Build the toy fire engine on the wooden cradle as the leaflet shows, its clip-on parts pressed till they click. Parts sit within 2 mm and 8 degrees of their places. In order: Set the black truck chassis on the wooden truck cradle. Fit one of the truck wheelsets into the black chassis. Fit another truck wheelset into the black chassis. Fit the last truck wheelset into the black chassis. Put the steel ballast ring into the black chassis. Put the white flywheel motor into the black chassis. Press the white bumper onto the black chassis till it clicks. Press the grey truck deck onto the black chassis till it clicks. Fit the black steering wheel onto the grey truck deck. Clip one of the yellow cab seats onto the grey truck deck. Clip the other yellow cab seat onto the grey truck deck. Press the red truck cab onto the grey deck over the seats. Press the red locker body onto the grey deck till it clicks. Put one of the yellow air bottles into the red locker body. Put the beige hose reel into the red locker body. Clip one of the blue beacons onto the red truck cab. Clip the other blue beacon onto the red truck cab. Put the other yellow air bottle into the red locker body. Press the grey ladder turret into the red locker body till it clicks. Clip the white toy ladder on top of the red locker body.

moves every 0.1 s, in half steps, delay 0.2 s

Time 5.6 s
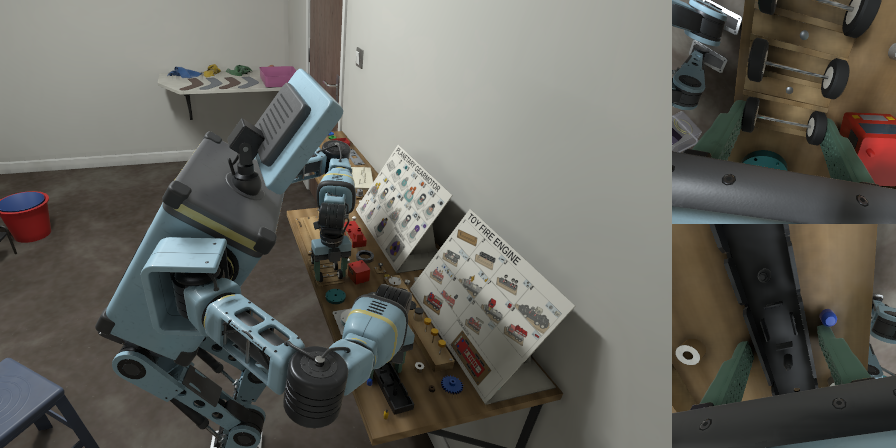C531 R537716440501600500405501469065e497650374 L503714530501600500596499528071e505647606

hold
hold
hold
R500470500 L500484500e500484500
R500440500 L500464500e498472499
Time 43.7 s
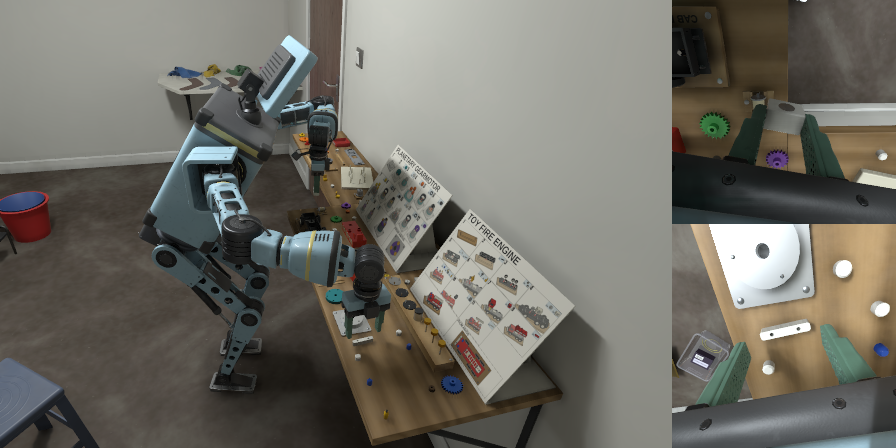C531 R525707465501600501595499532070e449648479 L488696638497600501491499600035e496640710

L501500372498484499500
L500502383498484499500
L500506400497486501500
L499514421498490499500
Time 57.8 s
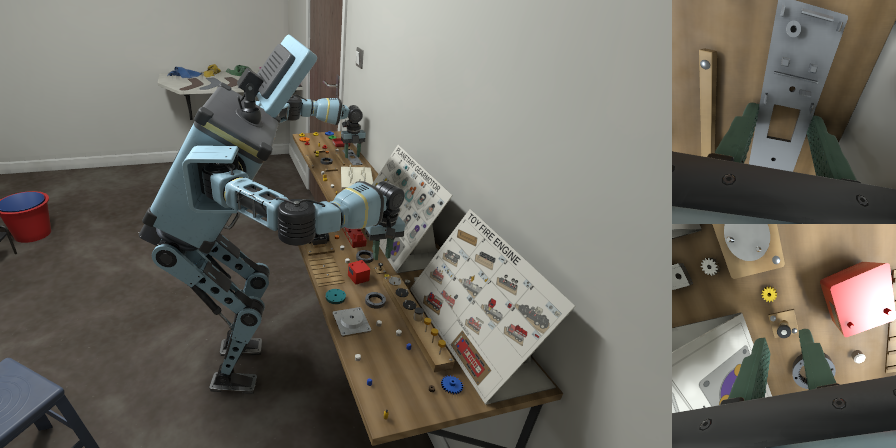C531 R544704543500600500404500473030e480647500 L527717778500600500597500526049e454651758

L500474500
L499444493
R500500500 L492432462
L484442426
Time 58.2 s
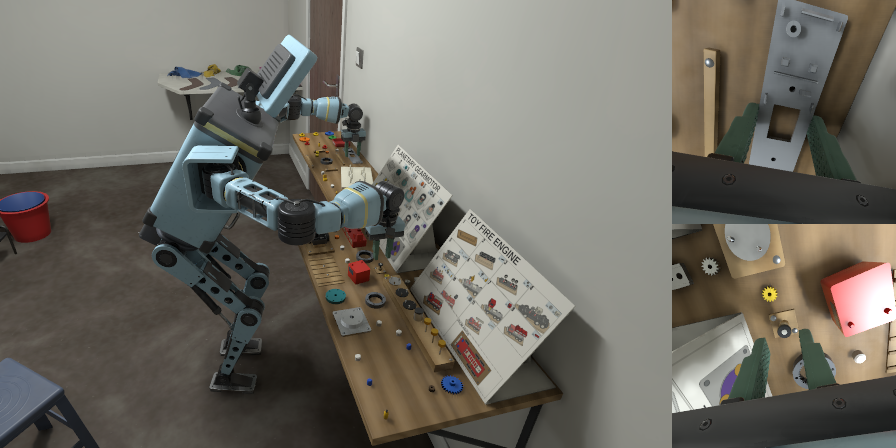C531 R544703544500600500404500473030e480647500 L527711778500600500597500526049e453650759

L479462397e468482514
L473482380
L470492372
L471496370
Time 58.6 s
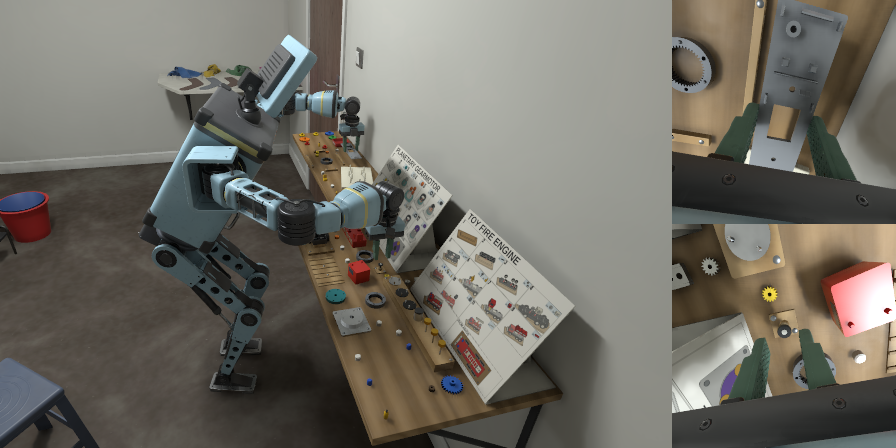C531 R544704544500600500404500473030e480648500 L523702757501600501597499526049e446646762

L472498368
L472498368497498501500
L472498368e532492487
L472498368e543488481
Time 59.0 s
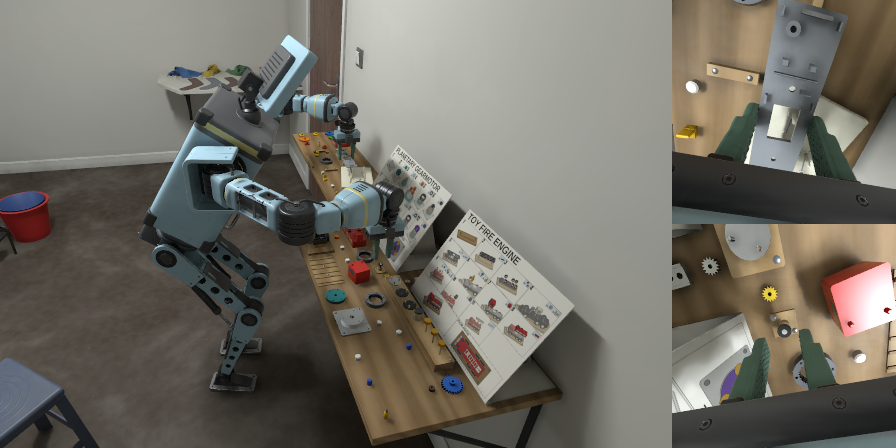C531 R544703544500600500404500473030e480648500 L516701729501600501596499527049e447647761

L472498368
L469498369
L471496370
L471498370499500502500e579494447
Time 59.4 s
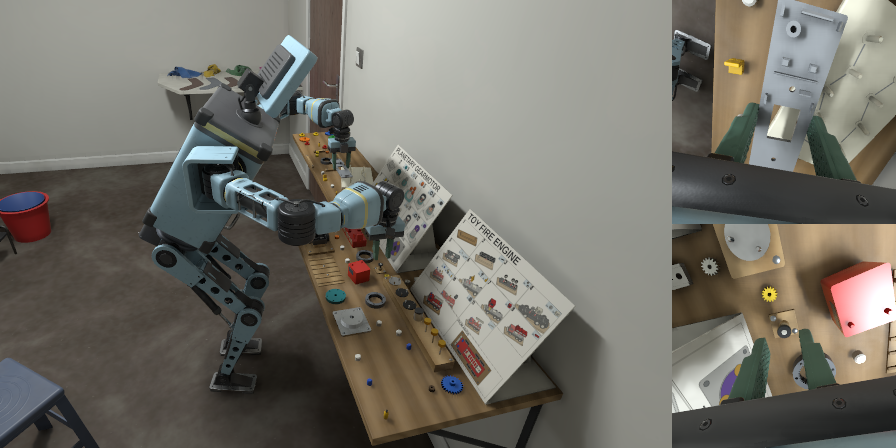C531 R544704544500600500404500473030e480648500 L510701701501600501596499527049e458645756

Re500496500 L471498370e581488439
L471496370e582486426
L473496371
L471498370
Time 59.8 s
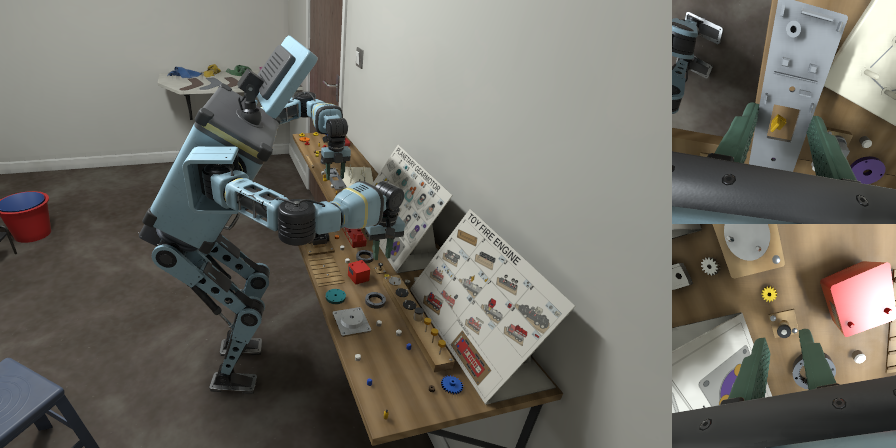C531 R544703544500600500404500473030e480646500 L504700672501600501596499527049e476643743

L472498373e573496396
L472496373e564490391
L470494372e555490382
L471494370e545494376
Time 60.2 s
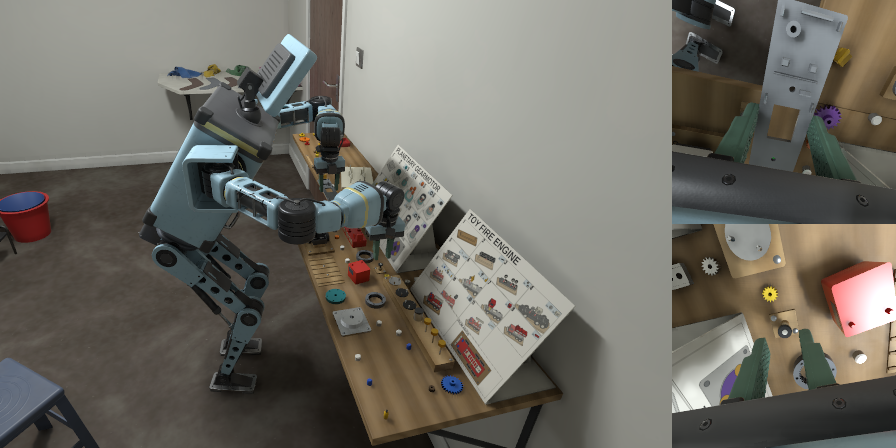C531 R544704544500600499404500473030e480647500 L498699644500600501596499527049e492642719

L472498373e533496373
L474498373
L475498385498498499500
L477502397
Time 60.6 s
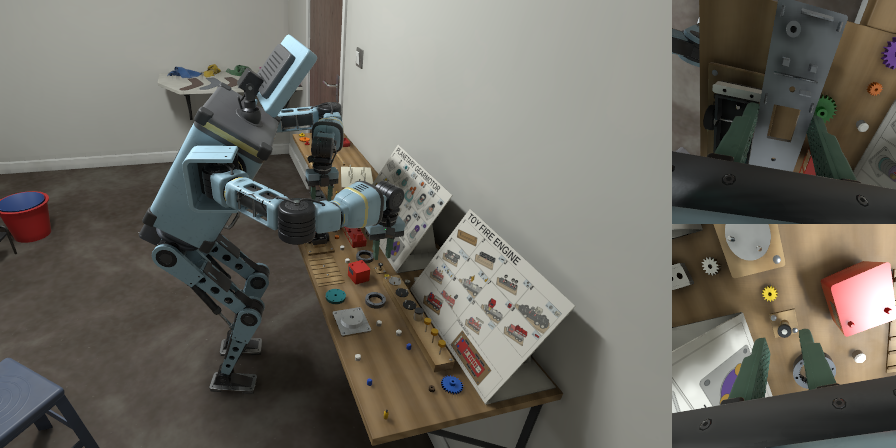C531 R544703544500600500404500473030e480647500 L493698615500600500596499527049e500640691

L483510417
L487516438
L495510467e495500465
L499504491
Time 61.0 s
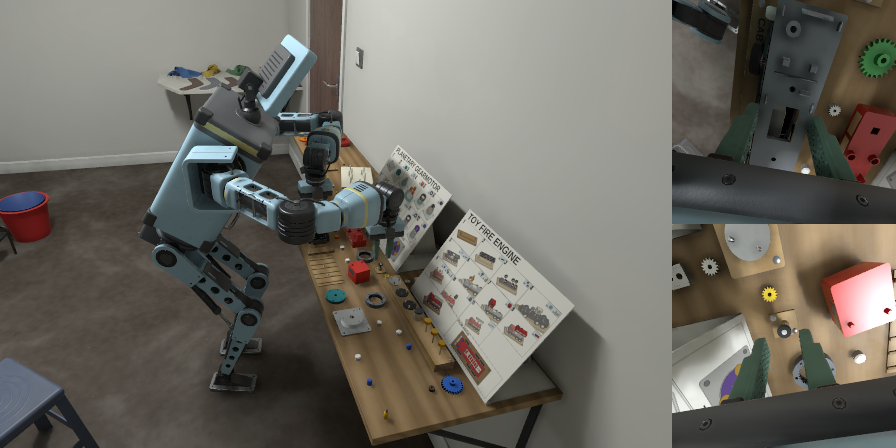C531 R544704544500600500404500473030e480647500 L488700596501600500596500528049e500642672

hold
hold
hold
hold
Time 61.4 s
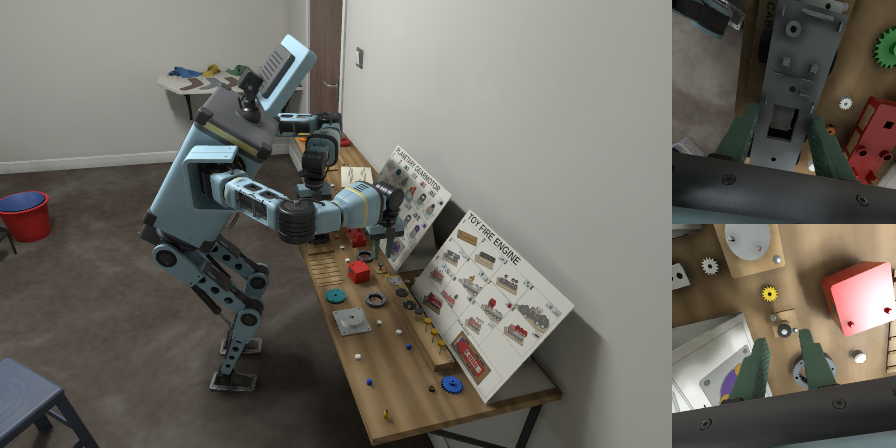C531 R544704544500600500404500473030e480647500 L488701595501600500596499528049e500642671

L500498500
hold
L500498500
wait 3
R500520500 L498506499
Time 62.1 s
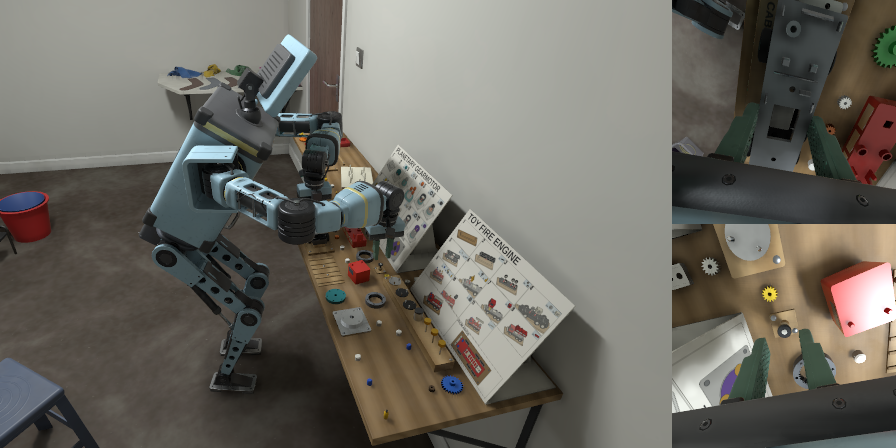C531 R544704544500600500404500473030e480647500 L488700595501600500596499528049e500642671

R499538502502500501500 L498512499500502500500
R499540502 L500514500
R502532501501500498470 L500514500
R500518500 L500514500
